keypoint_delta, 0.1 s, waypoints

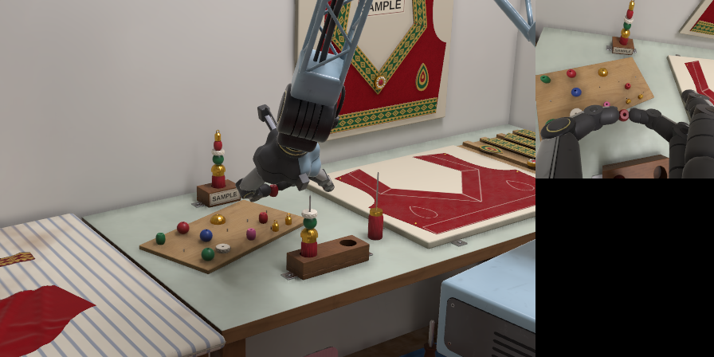R 12 578 1558, -18 72 67, 89 -18 43, 13, tips 0 -20 158, 30 100 173, 0 16 160, -30 105 172. Camera 696, 0 34 94, 100 0 0

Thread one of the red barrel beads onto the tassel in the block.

R531462446513499503490504492t500505497i500495502m500490495r500494503
